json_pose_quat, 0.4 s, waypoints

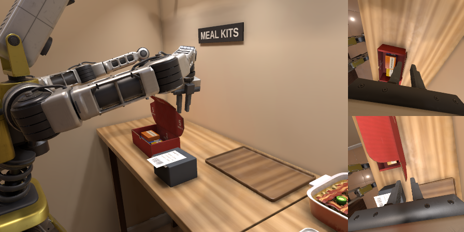R 553 -88 1063, 1 21 -98, 99 -15 -2, 24. L 598 231 1063, -2 -21 -98, 99 -15 1, 24. Base. Camera -23 -834 1311, 56 78 -28, 80 -59 -7
{"right": {"position": [0.553, -0.088, 1.063], "rotation": [0.076, -0.755, -0.647, -0.072], "gripper": 0.024}, "left": {"position": [0.598, 0.231, 1.063], "rotation": [0.075, 0.755, 0.647, -0.076], "gripper": 0.024}, "base": [0.000, 0.000, 0.000]}

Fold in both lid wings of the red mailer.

{"right": {"position": [0.551, -0.080, 1.028], "rotation": [0.069, -0.754, -0.649, -0.079]}, "left": {"position": [0.596, 0.225, 1.027], "rotation": [0.068, 0.754, 0.648, -0.079]}}
